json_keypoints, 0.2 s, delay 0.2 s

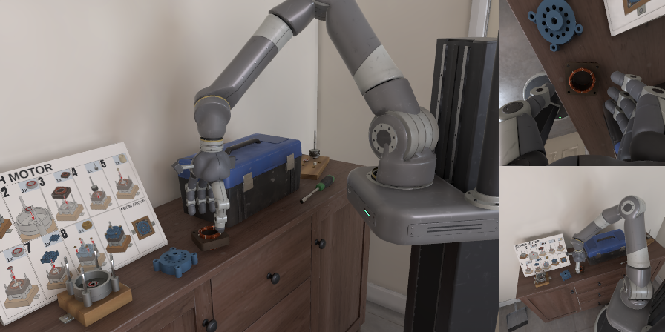R 508 -117 90, 7 3 -100, 38 -93 0, 98, tips 0 -62 176, 30 60 178, 0 59 178, -30 60 178. Base. Camera 473 915 555, -7 -95 -31, -100 8 -3
{"arm": {"points": [499.2, -120.2, 209.4, 485.7, -62.0, 89.7, 530.2, -171.6, 89.8], "thumb": [0.0, -62.2, 176.1], "index": [30.3, 59.6, 177.8], "middle": [0.0, 59.3, 178.0], "ring": [-30.3, 59.7, 177.8]}, "base": [0.0, 0.0, 0.000]}

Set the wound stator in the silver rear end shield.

{"arm": {"points": [499.9, -119.7, 202.4, 485.0, -62.5, 82.4, 530.2, -171.8, 83.0], "thumb": [0.0, -61.8, 176.1], "index": [30.3, 59.7, 177.7], "middle": [0.0, 59.9, 178.0], "ring": [-30.3, 59.7, 177.7]}}
